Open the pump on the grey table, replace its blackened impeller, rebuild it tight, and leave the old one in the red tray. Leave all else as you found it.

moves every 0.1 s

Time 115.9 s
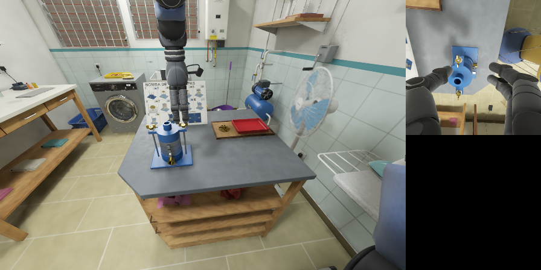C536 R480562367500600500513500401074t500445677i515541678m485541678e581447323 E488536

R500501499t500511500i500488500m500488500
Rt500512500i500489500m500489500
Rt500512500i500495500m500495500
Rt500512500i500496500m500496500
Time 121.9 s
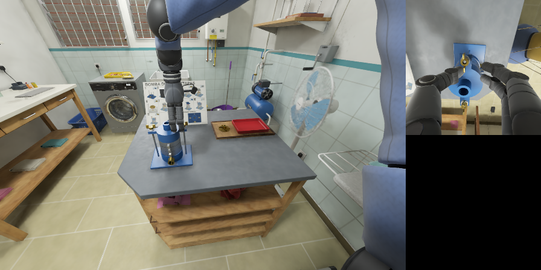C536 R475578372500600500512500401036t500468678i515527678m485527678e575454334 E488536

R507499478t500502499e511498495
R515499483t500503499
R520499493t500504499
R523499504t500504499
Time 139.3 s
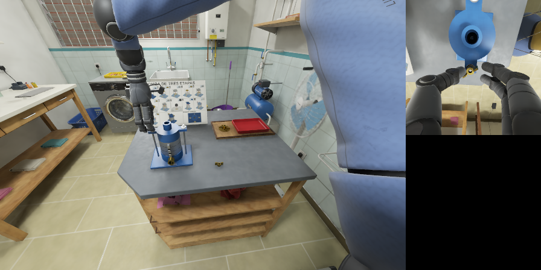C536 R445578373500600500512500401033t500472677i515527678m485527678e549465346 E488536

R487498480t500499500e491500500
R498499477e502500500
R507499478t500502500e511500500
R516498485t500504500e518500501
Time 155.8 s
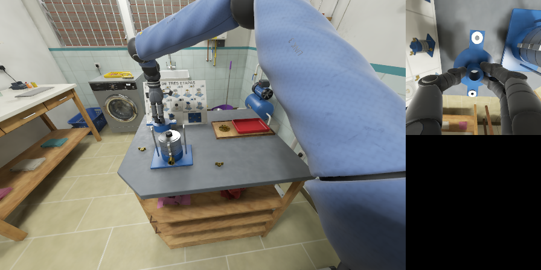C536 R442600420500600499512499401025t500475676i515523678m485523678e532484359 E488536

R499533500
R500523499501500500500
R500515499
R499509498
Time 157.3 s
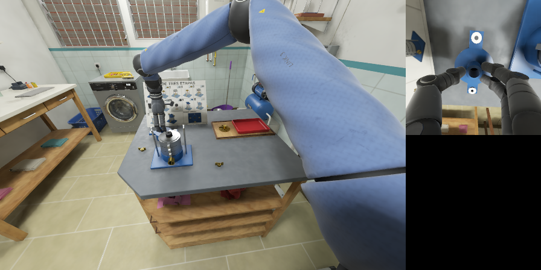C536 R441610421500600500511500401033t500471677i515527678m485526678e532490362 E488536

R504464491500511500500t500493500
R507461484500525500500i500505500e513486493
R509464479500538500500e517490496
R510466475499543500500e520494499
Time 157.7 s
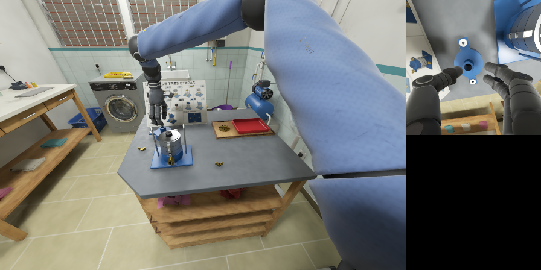C536 R444595415499600501476501403046t500465677i515533678m485534678e540483360 E488536

R511470474499545500500e521497501
R512476473499545499500e521500502
R512481471499545499500e520502503
R512484472499545499500e519504504
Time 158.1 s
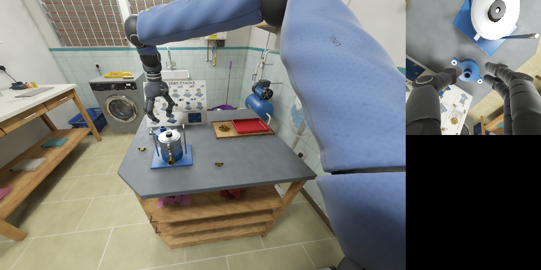C536 R449584404500600501421500439047t500464677i515534678m485534678e550482360 E488536

R511485473499545500500e518505504
R510487475499543500500e517504503
R510488476499540500500e514499499
R510488476498539500500e512490493
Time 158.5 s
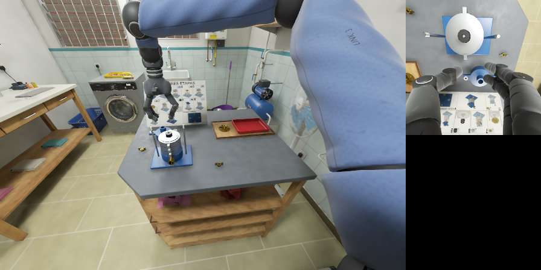C536 R454579393500600501400500499047t500464677i515534678m485534678e559482360 E488536

R510488476498539500500e512489492
R509489476499539500500e512486490
R510491476499539500500e513490492
R510493477499538500500e513494495
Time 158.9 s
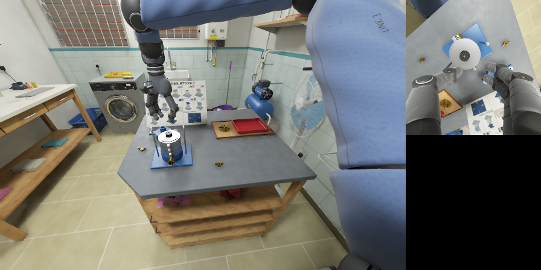C536 R459574383500600501417499555047t500464677i515534678m485534678e565475355 E488536

R508497482499534500500e508487489
R505500486499526500500e504480484
R503504490500514500500e502489491
R501506494500504500500
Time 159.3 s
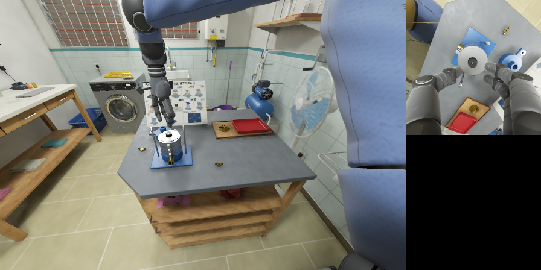C536 R462575377500600501443500582047t500464677i515534678m485534678e567469350 E488536

R501504498
hold
hold
hold
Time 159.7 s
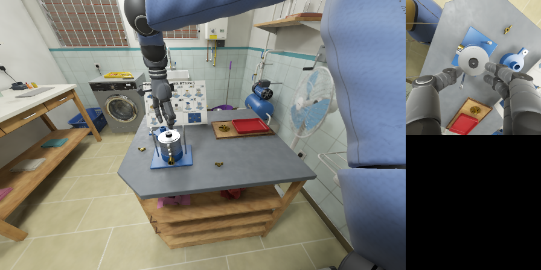C536 R462576377500600500443500582047t500464677i515534678m485534678e568470351 E488536

hold
hold
R499499499
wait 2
R499504499t500506500i500495500m500495500
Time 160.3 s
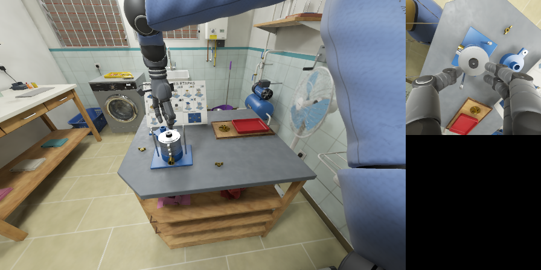C536 R462576377500600500443500582047t500465677i515534678m485534678e568470351 E488536

R499510499
R499518499t500506500i500495500m500495500
R499523499t500505500i500495500m500495500
R499522499t500501500i500499500m500499500e498512509
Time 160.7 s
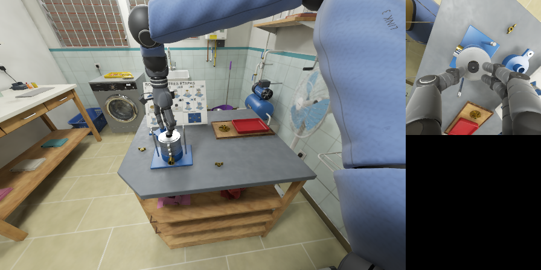C536 R462585377500600500443500582033t500472677i515527678m485528678e567474354 E488536

R499516499t500505498i500497499m500497499e499508506
R499510498t500501500i500498500m500498500
R499506498t500505498i500496499m500497499
R500503499t500509497i500493498m500493498
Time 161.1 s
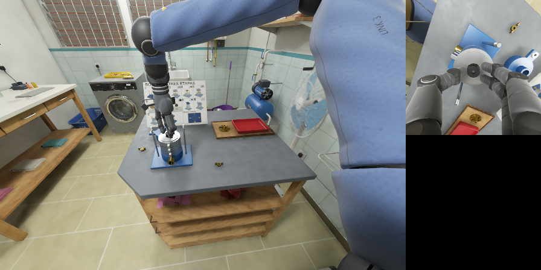C536 R462590377500600500443500582027t500476676i515524677m485525677e567477356 E488536

Rt500514495i500490497m500490497
Rt500499501i500501501m500501501
Rt500495502i500505502
R498498500t500498502i500503502m500503502
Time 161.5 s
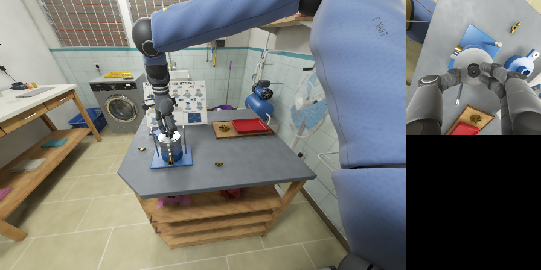C536 R462590377500600500443500582026t500475676i515523677m485524677e567477356 E488536

Rt500508498i500494499m500494499
Rt500517494i500487496m500488496
Rt500518492i500487495m500487495
Rt500518493i500489497m500489497
hold
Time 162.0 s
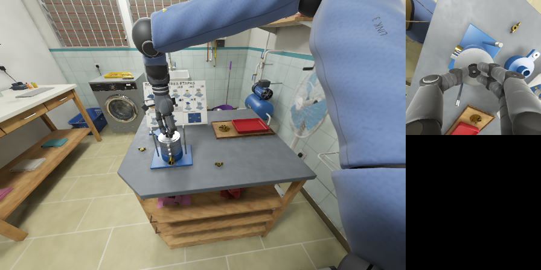C536 R462590377500600500443500582016t500479675i515517676m485517676e567477356 E488536

R498498500500498500500i500490497
R499498500500489500500
R499498500500478500500
R499498500500465500500e497492494
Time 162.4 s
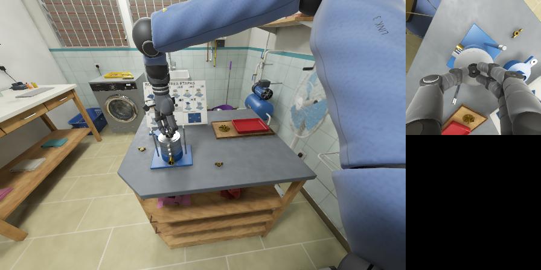C536 R462590377500600500431500572015t500479676i515517677m485517676e567476356 E488536

R499498500501456500500
R498498500501452500500e495488491
R498498500500452500500
R498498500500451500500e494488491
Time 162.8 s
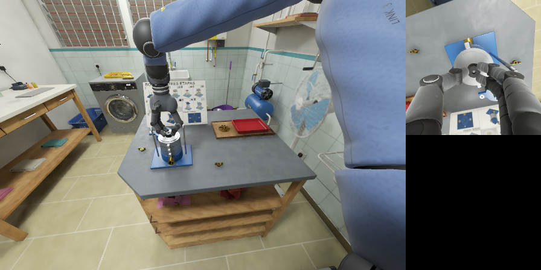C536 R462590377500600500401500512015t500479676i515517677m485517676e565471352 E488536

R498499500501451500500
R498498499501451500500e493487489
R498499499500450500500
R498499499500449500500e492488489
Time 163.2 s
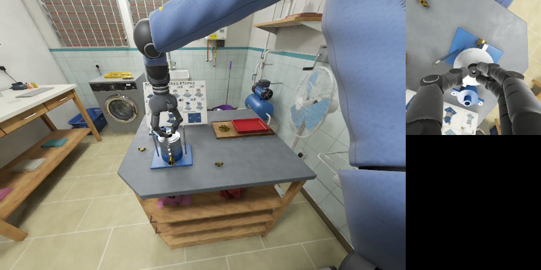C536 R462590377500600500418500442015t500479676i515517677m485517676e563465347 E488536

R498499499501449500500
R498499499501449500500
R498499499501450500500e491488488
R498499499500450500500
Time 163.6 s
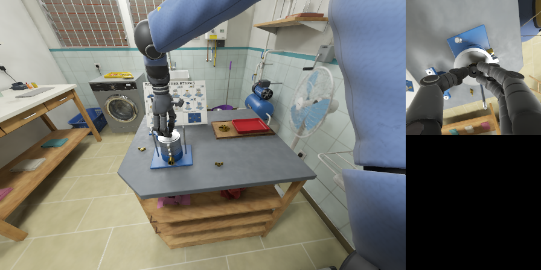C536 R462590377500600500481500402015t500479676i515517677m485517677e560459342 E488536

R498499498501449500500e489487487
R498499498501449500500
R498499498501450500500e489488486
R499499498500450500500
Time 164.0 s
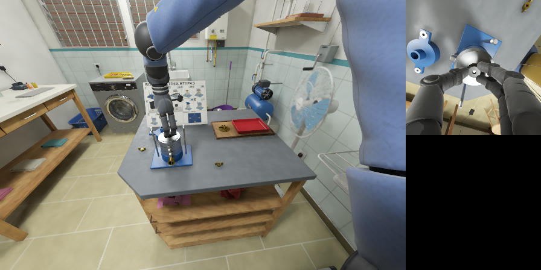C536 R462590377500600500554500416015t500480676i515517677m485517677e555453335 E488536

R499499498500450500500
R499499498500450500500e487489486
R499499498501450500500
R499500498501450500500
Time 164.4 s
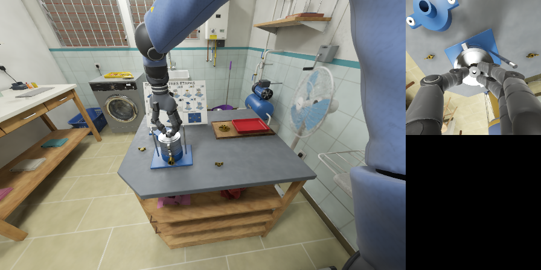C536 R462589377500600500597500476015t500480676i515517677m485517677e550448328 E488536

R499500498500449500500e487490486
R500500498500449500500
R500500499500450500500e486491485
R500500499500450500500
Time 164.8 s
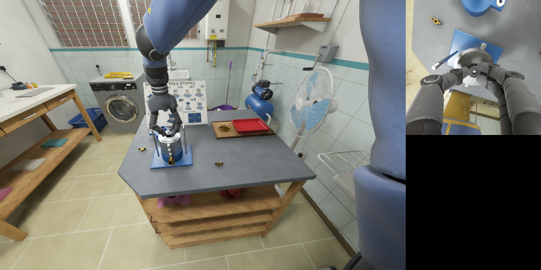C536 R462590377501600500587499550015t500480676i515517677m485517677e544443321 E488536

R500500499500450501500e485492485
R500500499500450501500
R499500499500459500500
R499500500500479500500
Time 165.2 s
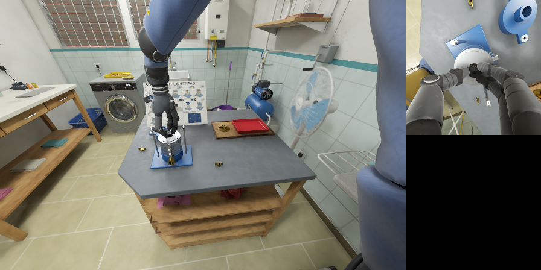C536 R462589377500600500533500594015t500480676i515517677m485517677e537439314 E488536

hold
hold
R499500500500502500500t500513495i500491497m500492497e503504507
Rt500505498i500497499m500497499e507506510
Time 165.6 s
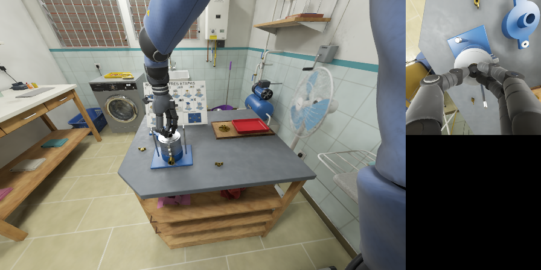C536 R462589377500600500529500596015t500480676i515517677m485517677e538440314 E488536

R499500500500502500500t500499500i500501500m500501500e509506512
R498500500500506500500t500498500i500502500m500502500e512508517
R498500499500524500500t500497500i500504500m500503500e527519534
R498499499500543500500m500503500
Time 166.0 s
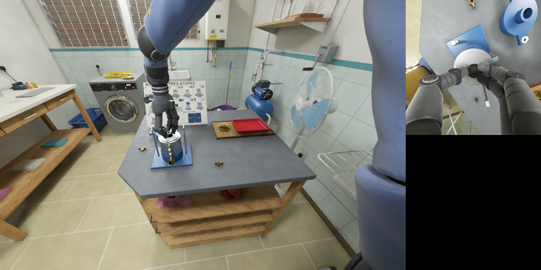C536 R462590377500600500544500590020t500477676i515519677m485520677e545443322 E488536

R500499500500551500500t500499500
R498498499500551500500
R498498498500550500500
R499499499500549500500
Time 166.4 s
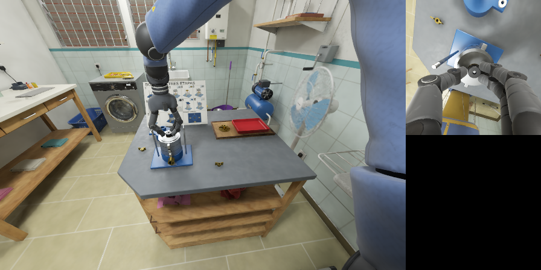C536 R462589377500600500594500535023t500476676i515521677m485521677e553450331 E488536

R500500500500550500500m500501500
R500500500500550499500i500501500e507514516
R499499499500549499500
R498498498500549500500e507513515
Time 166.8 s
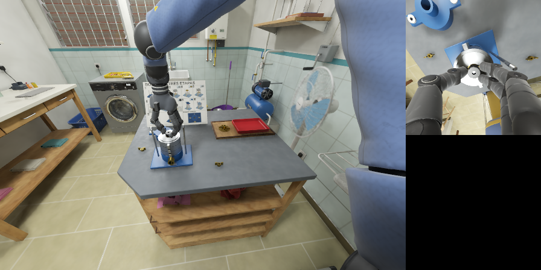C536 R462589377500600500593500462024t500476676i515522677m485522677e557456338 E488536

R500499499500549500500t500499500i500502501m500502501
R500499499500549500500
R499499499500550500500e506515514
R499499499500550500500t500499500
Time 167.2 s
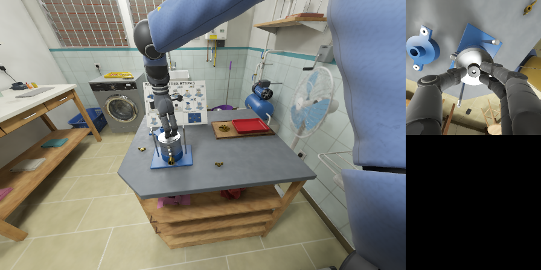C536 R462590377500600500542500409026t500475676i515524678m485524678e561462344 E488536

R500499499500549500500i500501500m500501500e505514513
R500499499500549500500
R499499499500550500500e504514512
R499499499499550500500
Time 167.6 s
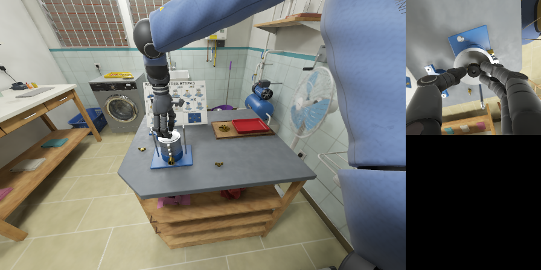C536 R462590377500600500469500405028t500474676i515525678m485524678e564467349 E488536

R499498498499549500500
R500500499500549500500e503514511
R500500499500549499500
R499499498500549500500e502513510
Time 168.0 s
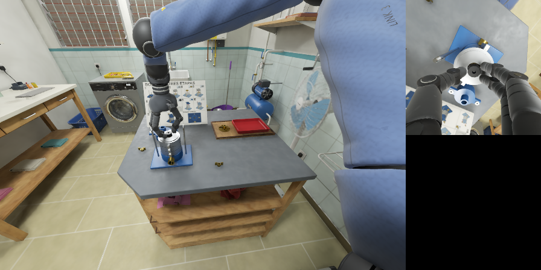C536 R462590377500600500413500451028t500474676i515525678m485525678e566473353 E488536

R499499498500550500500
R500499498500549500500e503514510
R500499498500548500500
R499498498500548500500e502512508
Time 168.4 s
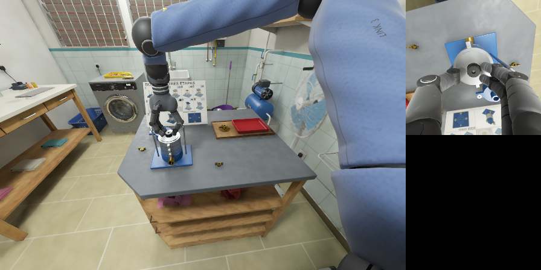C536 R462589377500600500403500523028t500474676i515525678m485525678e568478357 E488536

R499499499499548500500
R498499499500547500500e502512508
R499500498500540500500
R499499498500522500500
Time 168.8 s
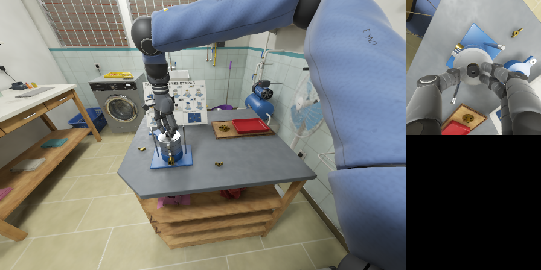C536 R462590377500600500439500579028t500474676i515525678m485525678e568483360 E488536

hold
hold
Rt500501500i500498500m500498500
Rt500504500i500496500m500496500
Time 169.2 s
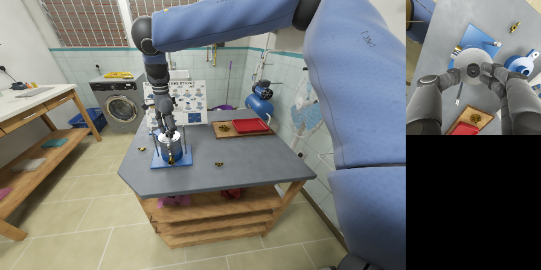C536 R462590377500600500444500583027t500474676i515524678m485524678e568483361 E488536

Rm500496500
Rt500499500i500496500m500496500
Rt500498500i500496500m500496500
Ri500496500m500496500
Ri500496500m500496500
Ri500496500m500496500
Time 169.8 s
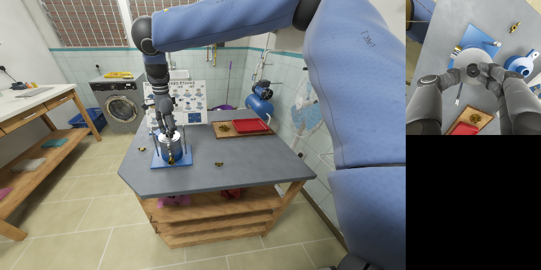C536 R462590377500600500443500582021t500474676i515517678m485517678e568483361 E488536

Ri500496500m500501500
Rt500503499i500498499m500498499
Rt500508498i500495498m500495498
Rt500509498m500493498
R499499498500499500500t500507498i500494498
R499499498500484500500t500507498i500493498m500493498e499496498
R499499499500465500500t500507498
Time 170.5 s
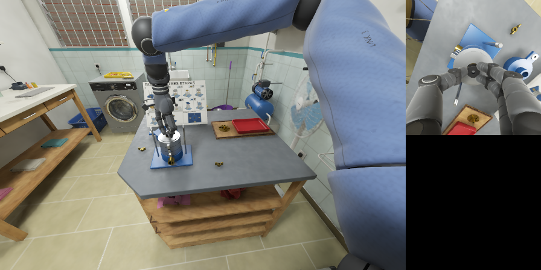C536 R462590377500600500436500577017t500476676i515516678m485516678e568483360 E488536

R500498499500455500500t500509497i500492497m500493497e498491494
R500499499500452500500t500510497i500491497m500492497
R500499499501452500500t500511496i500490496m500491497e497490493
R500498499501452500500
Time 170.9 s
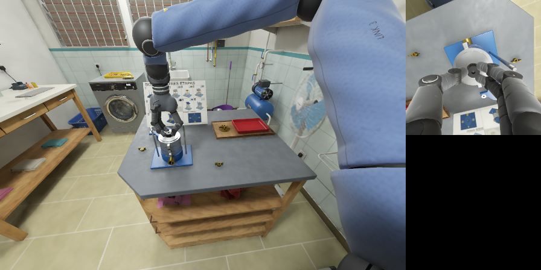C536 R462590377500600500401500517016t500477676i515516678m485515677e568478357 E488536

R500499499501452499500e496490493
R499499499500453499500
R499498499500453500500e496489492
R500499499500452500500
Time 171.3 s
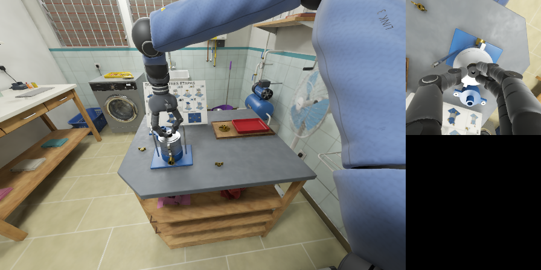C536 R462590377500600500415500448016t500477676i515516678m485515678e566473353 E488536

R500499500501451500500e495488491
R499499500501450500500
R499499499500450500500e494488490
R499499500500450499500
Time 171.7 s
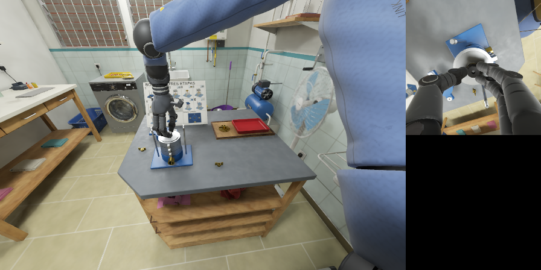C536 R462590377500600500473500404016t500477676i515516678m485515678e564467349 E488536

R499499500501450500500
R499499499501451500500e494488489
R499499499501451500500
R498499500500450500500e491487488
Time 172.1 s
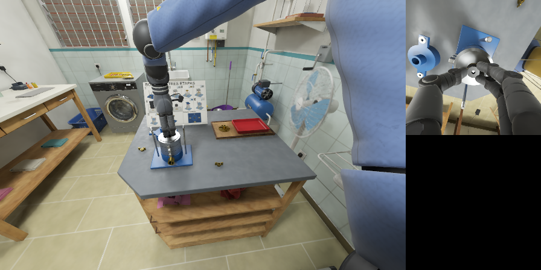C536 R462590377500600500546500411016t500477676i515516678m485515678e561461344 E488536

R498499500500450500500
R498499499501450500500
R498499499501450500500e492488487
R498499499500450500500
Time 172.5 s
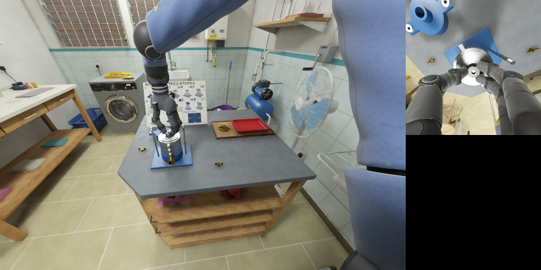C536 R462589377501600500594499467016t500477676i515516678m485516678e557456338 E488536

R498499499500450500500e491488486
R498499499500450501500
R498499498501450501500
R498499498501450500500e489488485
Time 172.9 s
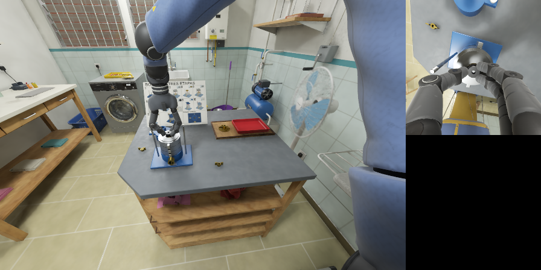C536 R462589377500600500591500540016t500477676i515516678m485516678e553450331 E488536

R498499498500450500500
R498499498500450500500e487490486
R499499498500452500500
R498499498500467500500
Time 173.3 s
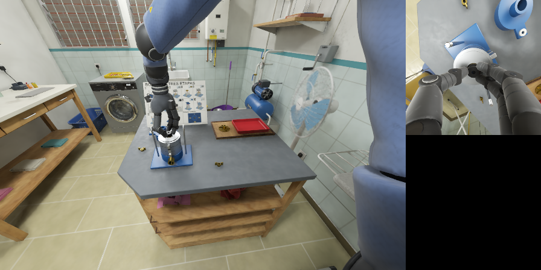C536 R462589377501600500540499592016t500477676i515516678m485516678e547445324 E488536

hold
hold
R498499498500500501500
hold
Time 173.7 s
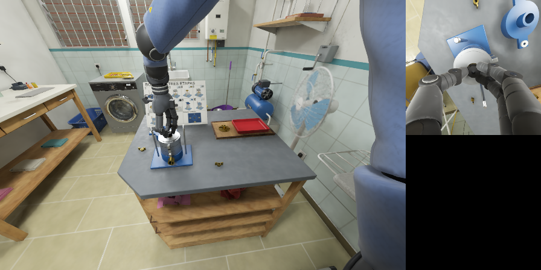C536 R462589377500600500529500596016t500477676i515516678m485516678e546444323 E488536

Rt500508497i500492497m500492497
R498499498500501500500t500503499i500497499m500497499
R498499498500502500500t500499500i500501500m500501500e503505508
R498499498500502500500t500498500i500502500m500502500e504506509
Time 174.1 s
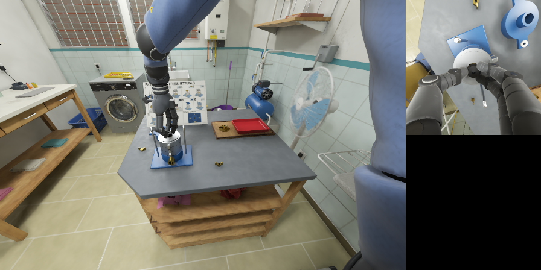C536 R462589377500600500530499596018t500477676i515517678m485517678e547445324 E488536

R498500498500504500500t500497500i500503500m500503500
R498499499500520500500t500497500i500503500m500503500
R498499499500539500500t500498500
R499499499500549500500t500502500e512513518
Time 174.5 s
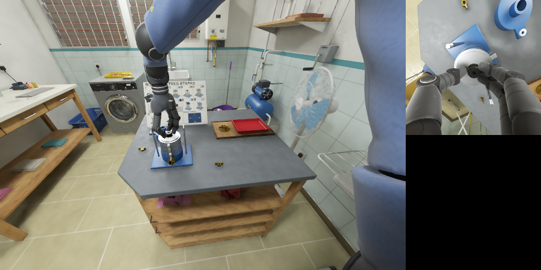C536 R462589377500600500557500583024t500473676i515520678m485521678e550447328 E488536

R500500499500551500500
R499499499500550500500
R499499499500549500500e510514517
R499499499500549500500t500499500i500503500m500504500
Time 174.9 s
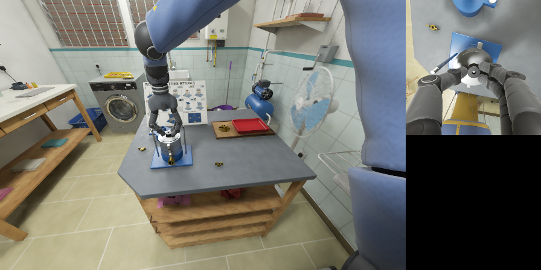C536 R462589377500600500598500521022t500476676i515521678m485521678e555453335 E488536

R499499499500550500500e508514515
R499499500500550500500i500503500
R499499499500549500500
R500499499500549500500t500499501e507514515
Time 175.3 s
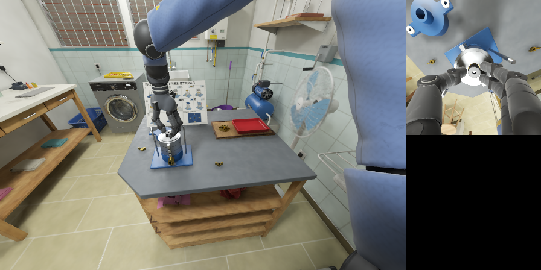C536 R462589377500600500586500449027t500475676i515524678m485524678e560459341 E488536

R500499499500549500500i500501500
R499498499500549500500e505514513
R499499499500550500500
R499499499500550500500e504514513
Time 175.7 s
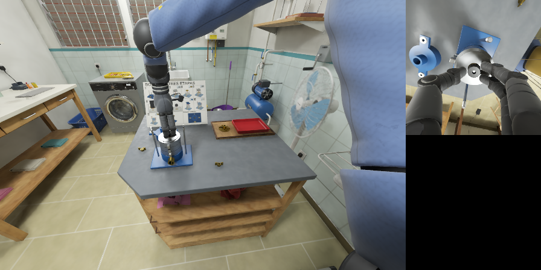C536 R462589377500600500528501404028t500474677i515525678m485525678e563465347 E488536

R500499499499549500500
R500499499499549500500e504514512
R499499499500549500500
R499499498500550499500
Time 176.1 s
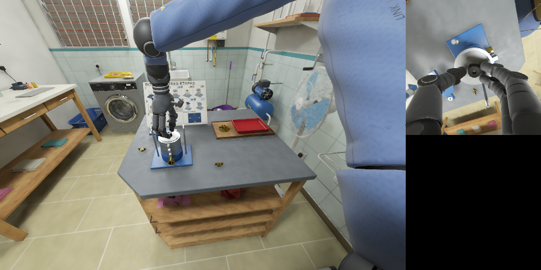C536 R462589377499600500455500411028t500474677i515525678m485525678e565470351 E488536

R500499498500550499500e503514511
R500499498500549500500
R499499498500549500500e504513509
R499499498500549500500
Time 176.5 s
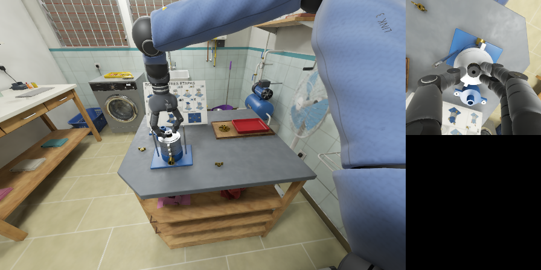C536 R462589377500600500406500465028t500474677i515525678m485525678e567476355 E488536

R499499499500548500500e502513509
R499499499500547500500
R500499498500547500500e502512509
R499499498500548500500
